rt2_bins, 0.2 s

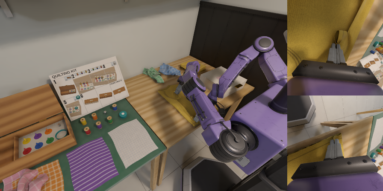R 301 85 24, -1 54 -84, -1 84 54, 2. L 555 10 25, 0 54 -84, -1 84 54, 3. Base. Camera 7 636 717, 63 -39 -67, -53 -84 -2

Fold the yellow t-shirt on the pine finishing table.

0 128 125 128 128 128 128 246 127 123 128 126 128 128 246 128 128 128
